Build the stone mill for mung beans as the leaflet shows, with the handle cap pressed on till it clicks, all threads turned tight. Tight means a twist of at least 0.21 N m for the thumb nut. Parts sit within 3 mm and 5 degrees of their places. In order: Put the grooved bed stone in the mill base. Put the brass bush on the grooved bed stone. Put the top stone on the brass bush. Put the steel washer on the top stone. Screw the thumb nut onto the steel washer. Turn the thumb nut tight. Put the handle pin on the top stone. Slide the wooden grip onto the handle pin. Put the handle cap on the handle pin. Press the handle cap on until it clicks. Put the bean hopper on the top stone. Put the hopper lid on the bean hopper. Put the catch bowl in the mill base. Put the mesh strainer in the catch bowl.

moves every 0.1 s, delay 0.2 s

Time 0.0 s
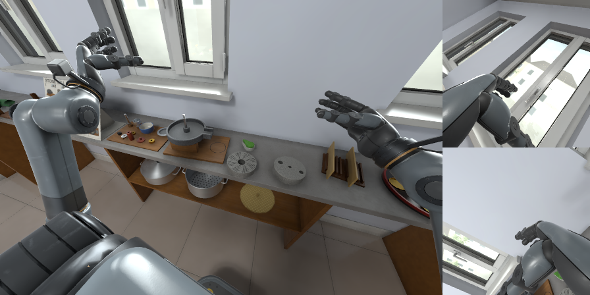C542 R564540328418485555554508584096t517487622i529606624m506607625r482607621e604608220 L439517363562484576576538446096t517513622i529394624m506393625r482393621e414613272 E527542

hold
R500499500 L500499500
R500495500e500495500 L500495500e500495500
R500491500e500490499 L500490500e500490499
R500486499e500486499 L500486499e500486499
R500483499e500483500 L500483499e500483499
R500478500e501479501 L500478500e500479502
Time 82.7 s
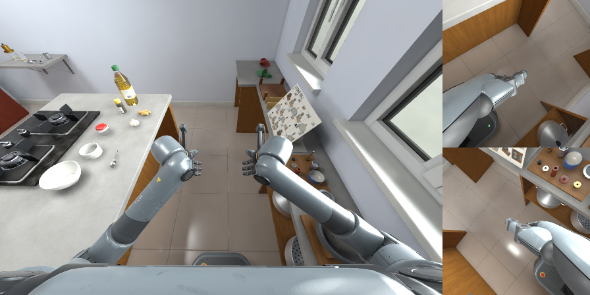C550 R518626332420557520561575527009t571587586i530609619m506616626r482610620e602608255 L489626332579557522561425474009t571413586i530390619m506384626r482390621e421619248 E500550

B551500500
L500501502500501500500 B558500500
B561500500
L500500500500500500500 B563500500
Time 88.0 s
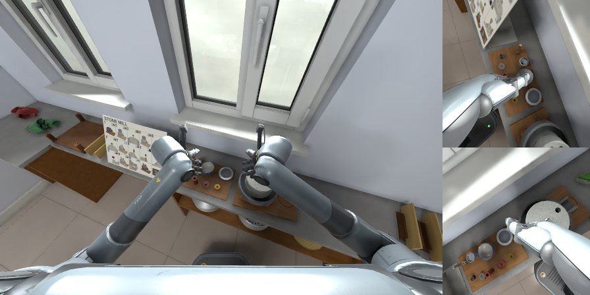C550 R518626332421557521561575527009t571587586i530609619m506616626r482610620e601608254 L489626332579557521561425473015t575425595i529390621m506397628r482397622e420618247 E500550

Lt464535499i500502501r501516463
Lt485514496m500502492
Lt492506498m500500495r500501494
Lt497502499r500499496
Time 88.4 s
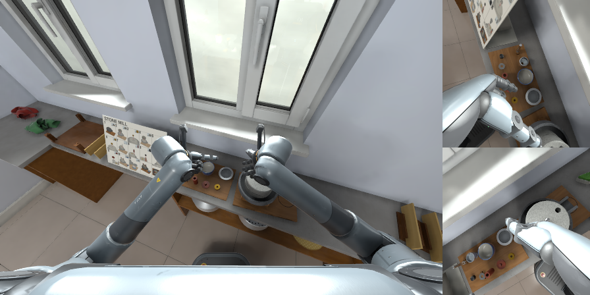C550 R518626332421557521561575527009t571587586i530609619m506616626r482610620e601608254 L489626332579557521561425473066t525507624i529394624m506456580r487460574e420618247 E500550

Lr500499497
Lm500500499
hold
hold
hold
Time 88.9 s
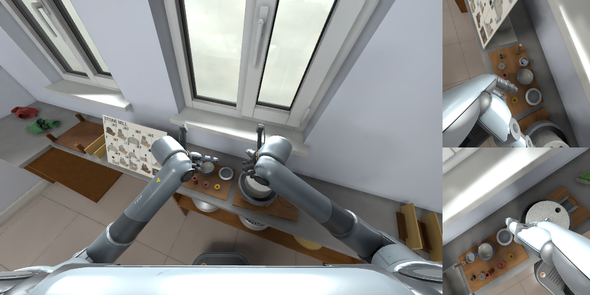C550 R518626332421557521561575527009t571587586i530609619m506616626r482610620e601608254 L489626332579557521561425473071t517513622i529395624m506456575r487460567e420618247 E500550

R509499500500501500500 L497504501501502502500t500489502i500503501
R520497501500502500500 L494508503502504505500t500484502i499509501
R532495502500503500500 L490513505503505507500t500483501i499511501
R541493503500504500500 L487517507504507509500t500488500i499512500
R548494503500505500500 L485520507504509511500t500488500i499511500
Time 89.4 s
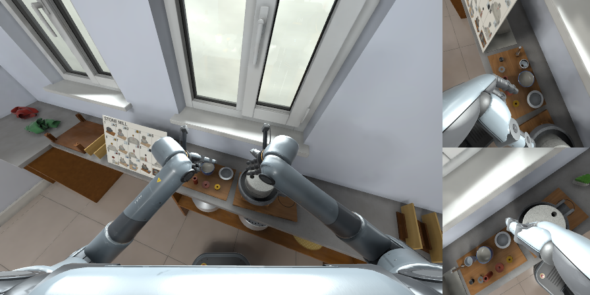C550 R524625332421557523561575525009t571587586i530609619m506616626r482610620e604607252 L487629333577560519563429469055t517501624i528402625m506456575r487460567e419618247 E500550

R551494502500505500500e519486475 L484521508505509512500t500491500i499511500
R552496501500505499500e518485474 L484522508505509512500t500492500i499511500
R552499499500506499500 L484522508505509512500t500494500i500503500
R552503497500506500500 L484522508505509512500t501480497i499515498m500500497r500500498
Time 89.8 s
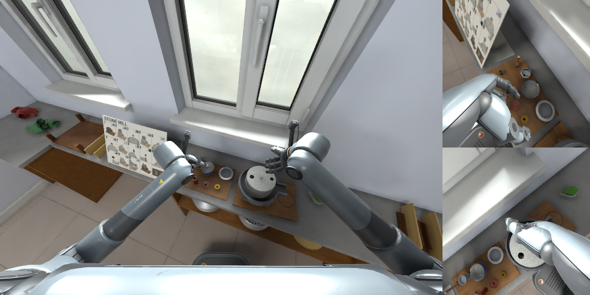C550 R546623334423557528563575521009t571587586i530609619m506616626r482610620e611602241 L480639336568572514569443456034t517487624i527416625m506456575r487460567e413615248 E500550

R552506495500506500500 L484522508505509512500t499500500i500504500m500500499r500500499
R551510493500506499500 L484522508505509512500t500492499i499514498m500500499r500500499
R550514491500506499500 L484522508505509513500t499509501i500496501m500500502r500500501e490492505
R548518489500506500500 L484522508505509512500m500500501
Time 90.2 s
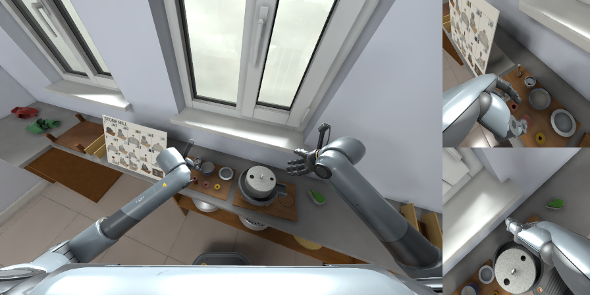C550 R569625333426557535565575515009t571587586i530609619m506616626r482610620e616598229 L473649339556582511571459442019t517477623i526427625m506456574r487460566e408611249 E500550

R546521488500506500500 L484522508505509512500m500500501
R545524486500506499500e496495475 L484522507504510512500i500498500
R542526484500506499500e496495477 L485522507504509512500
R541528482500506500500 L485524508505509512500
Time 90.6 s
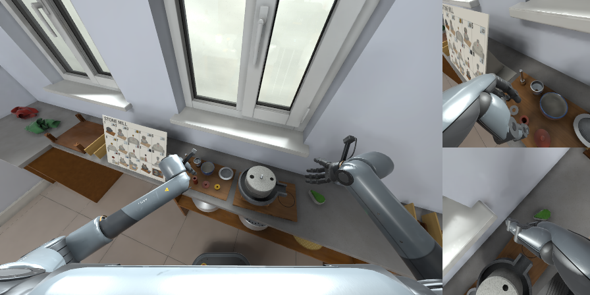C550 R591633328430557542566574509009t571587586i530609619m506616626r482610620e615596216 L465659343541591510568477430026t517483624i526424625m506456575r487460567e405608250 E500550

R538527483500505500500 L485525507505509511500
R533524485500504499500 L488526505504507509500
R527520488500504499500 L493526503503504506500
R520515491499503500500 L496522502
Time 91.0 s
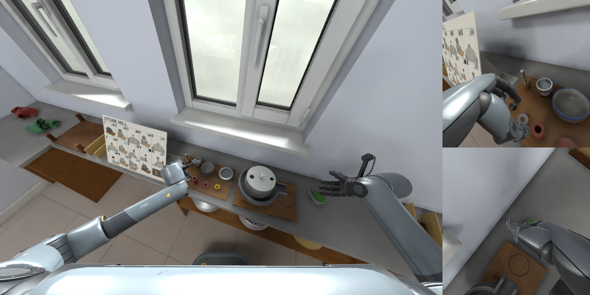C550 R609645321433557547567574504009t571587586i530609619m506616626r482610620e612595207 L458670346526596511559493420027t516483624i526424625m506456575r487460567e403607252 E500550

R513509495500502500500 L499515501e502501502
R506504497 L500507500500500500500e500499502
hold
R499500500
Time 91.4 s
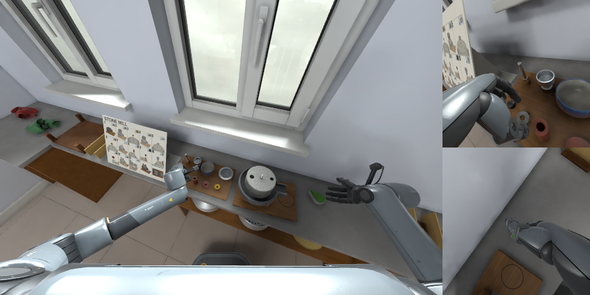C550 R616651318435558550567574501009t571587586i530609619m506616626r482610620e611595204 L456679347523597512558497418027t516483624i526424625m506456575r487460567e405608252 E500550

hold
hold
L498504500
L496508501500500499500
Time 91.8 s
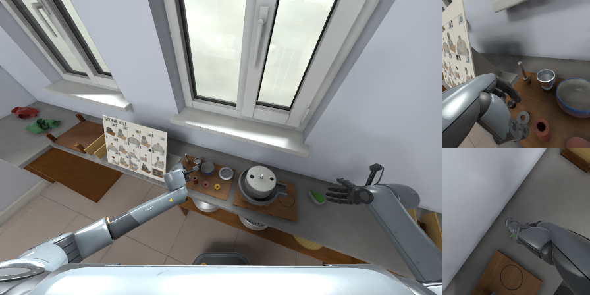C550 R616651318435558550567574501009t571587586i530609619m506616626r482610620e611595204 L456679347522597512557497418027t516483624i526424625m506456575r487460567e405608252 E500550

L494514502
L493517502499500499500
L496518502
L500516502
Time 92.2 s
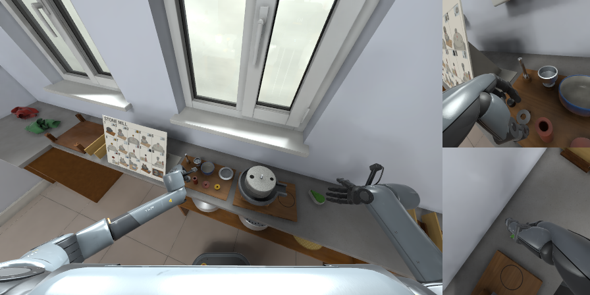C550 R616651318435558550567574501009t571587586i530609619m506616626r482610620e611595204 L454684347523596512557496418027t516483624i526424625m506456575r487460567e406609252 E500550

L502512501
L501507501
hold
hold
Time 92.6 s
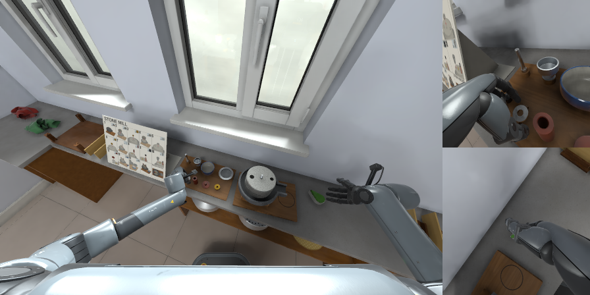C550 R616651318435558550567574501009t571587586i530609619m506616626r482610620e611595204 L454690348524596511557495418027t516483624i526424625m506456575r487460567e408611253 E500550

hold
Lt500494500i499505500
hold
Li499506500
Lt500496500i499506500
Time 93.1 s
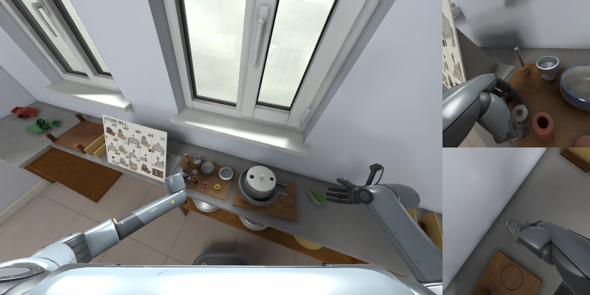C550 R616651318435558550567574501009t571587586i530609619m506616626r482610620e611595204 L454690348524596511557495418023t517481624i526426625m506456575r487460567e409611253 E500550

Lt500496500i499506500
Lt500496500i499506500
Lt501499499i500503499
Lt501495499i500506498m500500498r500500499
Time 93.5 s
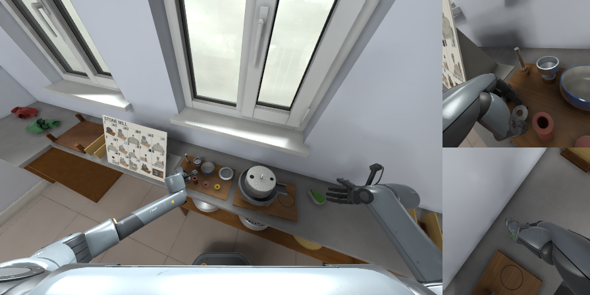C550 R616651318435558550567574501009t571587586i530609619m506616626r482610620e611595204 L454690348524596511557496418016t516476624i525432625m506456575r487460567e409611253 E500550

Lt501490498i499509497m500500497r500500497
Lm500500497
Li499509498m500500497r500500497
Lm500500497r500500497
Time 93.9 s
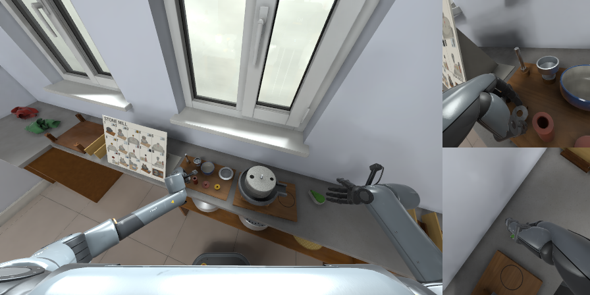C550 R616651318435558550567574501009t571587586i530609619m506616626r482610620e611595204 L454690348524596511557496418014t516476623i525434625m506456573r487460565e409611253 E500550

Lt502491498m500500497r500500497
Lm500500497r500500497
hold
L500496500m500500497r500499497
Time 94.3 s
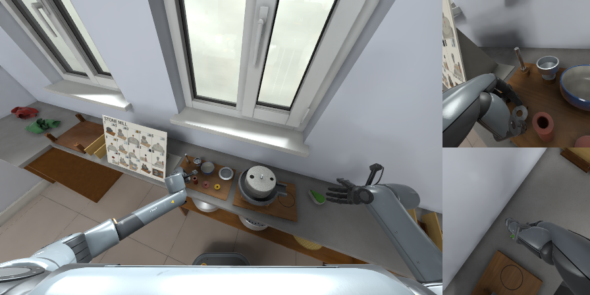C550 R616651318435558550567574501009t571587586i530609619m506616626r482610620e611595204 L454690348524596511557496418014t516476623i525434625m506456569r487460561e409611253 E500550

L500489500
L500480496500501500500m500500497r500499498e489493498
L501473490500502500500e483489495
L501469481500504500500
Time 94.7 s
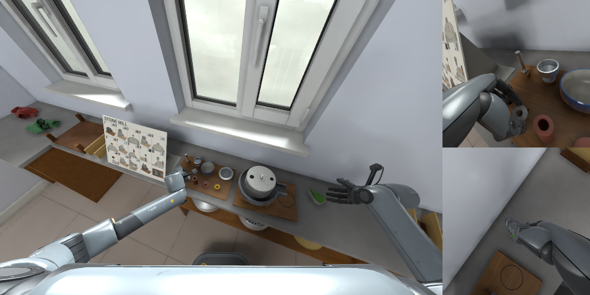C550 R616651318435558550567574501009t571587586i530609619m506616626r482610620e611595204 L454687348524596511557495418014t516475623i525434625m506456566r487459558e408610253 E500550

L502470469500506499500t503491498m500499499r500499499
L503470461500508499500
L504470459500508500500e475479477
L509469460500509500500
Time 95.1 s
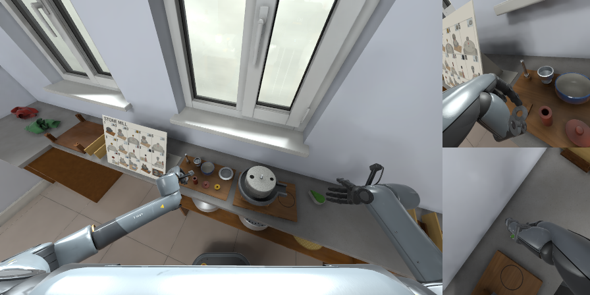C550 R616651318435558550567574501009t571587586i530609619m506616626r482610620e611595204 L455673337525596510551495414014t516475623i525434625m506456564r487458557e399605246 E500550

L515470463499510500500
L523470468499510499500
L531471473499509499500
L537473479500509500500e504504507
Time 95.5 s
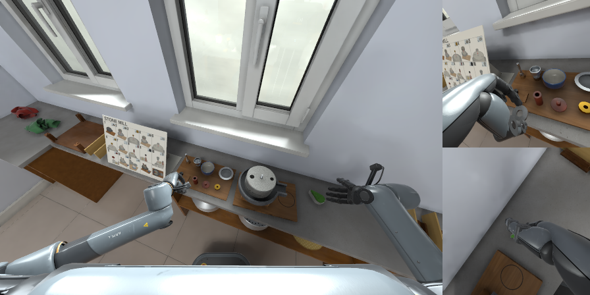C550 R616651318435558550567574501009t571587586i530609619m506616626r482610620e611595204 L460660320527596506539495408015t517476623i525434625m506455563r486458557e390596237 E500550

L542476485500509500500e510512515
L546478490499509499500e518519520
L547480494499509499500e523522524
L549482498500509499500e528522528
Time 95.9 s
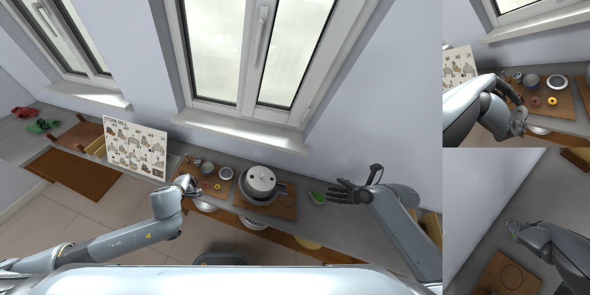C550 R616651318435558550567574501009t571587586i530609619m506616626r482610620e611595204 L477648311528596502526495404015t517476623i525434625m506455563r486458557e391598239 E500550

L549485501500509499500e532520531
L550487505499509500500e536518533
L550490510499509500500e538514534
L550493514500509499500e538509534
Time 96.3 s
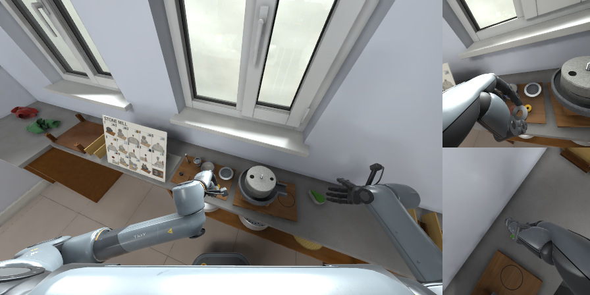C550 R616651318436558550567574501009t571587586i530609619m506616626r482610620e611595204 L499640311528596498513494401015t517476623i525434625m506455563r486458557e403607251 E500550

L548495517500508499500e537505532
L547497520500508499500e537501530
L547498521500509499500e538498529
L547499522500508499500e537495527
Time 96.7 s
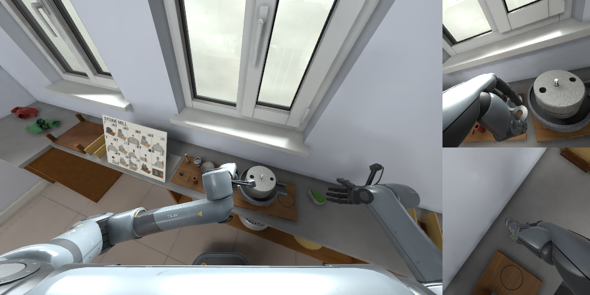C550 R616651318436558550567574501009t571587586i530609619m506616626r482610620e611595204 L520638317528596494499494400015t517475623i525434625m506455563r486458557e421612266 E500550

L546500523500508498500
L541502521500507498500
L533505517500506499500
L522509511
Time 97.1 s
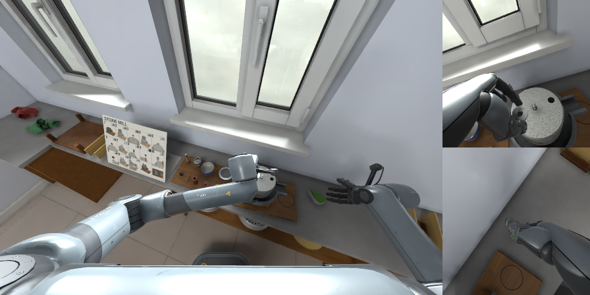C550 R616651318436558550567574501009t571587586i530609619m506616626r482610620e611595204 L541638327528596490486494401015t517475623i525434625m506455563r486458557e438610278 E500550

L509512506501501499500
L501510502
hold
L499502500
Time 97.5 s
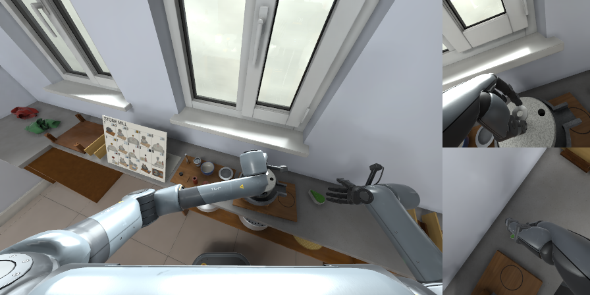C550 R616651318435558550567574501009t571587586i530609619m506616626r482610620e611595204 L549642331528596489482494402015t517475623i525434625m506455563r486458557e446608282 E500550

hold
hold
L499500500
L498502501499500500500
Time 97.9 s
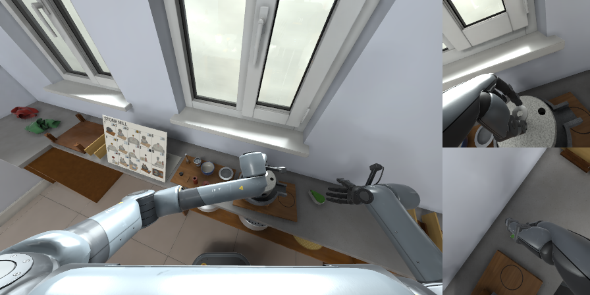C550 R616651318435558550567574501009t571587586i530609619m506616626r482610620e611595204 L549643331528595489482494402015t517475623i525434625m506455563r486458557e446608282 E500550

L498503501499500501500
L499504500
L499505500500500501500
L499505500
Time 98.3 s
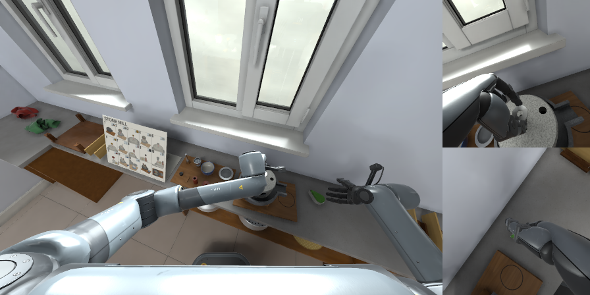C550 R616651318435558550567574501009t571587586i530609619m506616626r482610620e611595204 L549644331527596488482493402015t517475623i525434625m506455563r486458557e446608282 E500550

L499505500
L499505500
L499505500
L500505500
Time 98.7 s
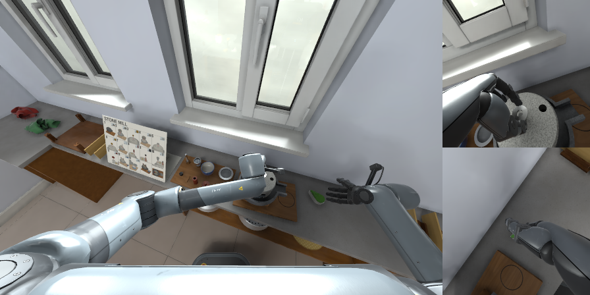C550 R616651318435558550567574501009t571587586i530609619m506616626r482610620e611595204 L549646331527596488482493402015t517475623i525434625m506455563r486458557e446609281 E500550

L500505500
L500505500t501491498
L500505500
L500505500
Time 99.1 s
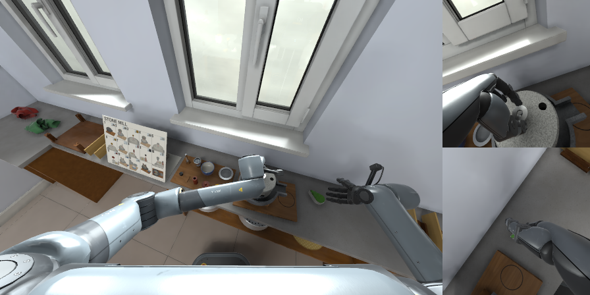C550 R616651318435558550567574501009t571587586i530609619m506616626r482610620e611595204 L548648331527596488482493402015t517475623i525434625m506455563r486458557e446609280 E500550

L499504500e499498503
L499503500e499498503
L500502500
hold
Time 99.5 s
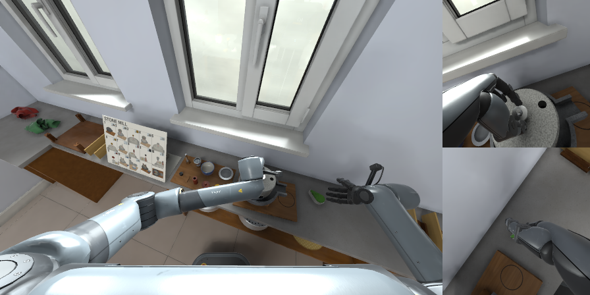C550 R616651318435558550567574501009t571587586i530609619m506616626r482610620e611595204 L548650331527596489482493402015t516475623i525434625m506455563r486458557e446609281 E500550

L500500500
hold
L500500500
hold
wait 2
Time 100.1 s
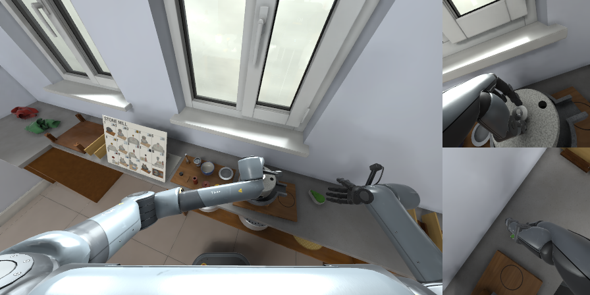C550 R616651318435558550567574501009t571587586i530609619m506616626r482610620e611595204 L548650331527596488482493402015t516476623i525434625m506455563r486458557e446609281 E500550

L500501499t501495499i499505498
Lt500499500i500501500
L500501499499500501500t500501500i500499500
L500501500t500502500i500499500
Lt500502500i500498500
Lt500502500i500497500
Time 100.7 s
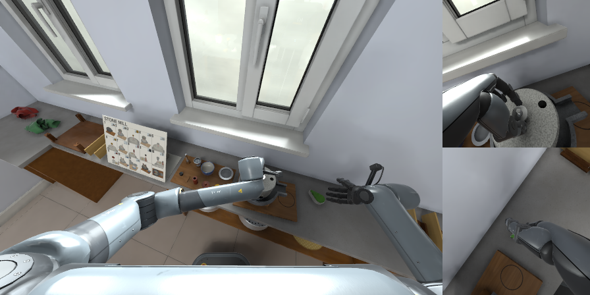C550 R616651318435558550567574501009t571587586i530609619m506616626r482610620e611595204 L548650331526596488482493402016t515477623i525433625m506455563r486458557e446609281 E500550

L497497501t501508500i501489500m500501504r500501503
L494492502t501506500i501487500m500501507r500501505
L492486502t501504500i501492500m500501507r500501505
L489482503i500499500m500500506r500501506
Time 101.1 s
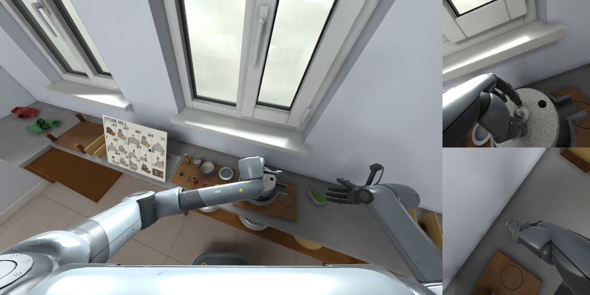C550 R616651318435558550567574501009t571587586i530609619m506616626r482610620e611595204 L548650331526596488482492402022t516480623i526429625m506456564r487458557e446609281 E500550

L487479503i500502500m500500505r500501505
L488479502
L491483503r500500502
L494489502500501500500
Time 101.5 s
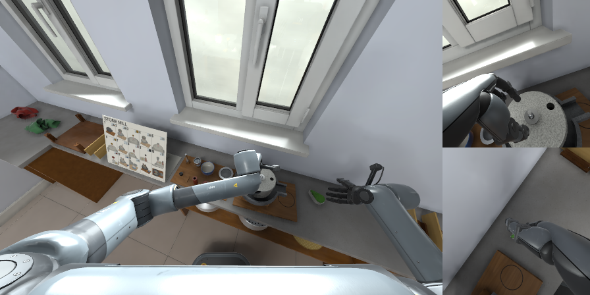C550 R616651318435558550567574501009t571587586i530609619m506616626r482610620e611595204 L544643332526596488482492402029t516484623i526422625m506456573r487460565e442608282 E500550

L497494501
hold
hold
hold
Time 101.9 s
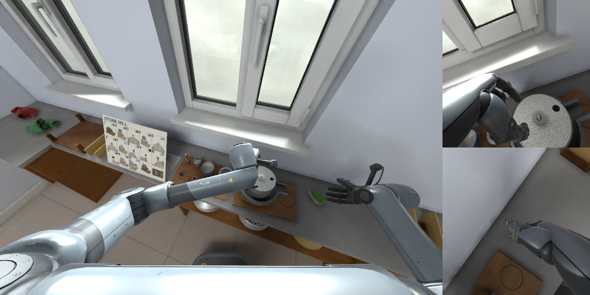C550 R616651318435558550567574501009t571587586i530609619m506616626r482610620e611595204 L541637333526596488481492402028t516484623i526423625m506456575r487460566e440607283 E500550

Lt500503501i500496501m500500504
Lt500511502i501487502m500494523
Lt500521500i502480500m500471543
Lt501523497i502477497m500446542
Lt501517497i502484497m500449524
Lm500464506
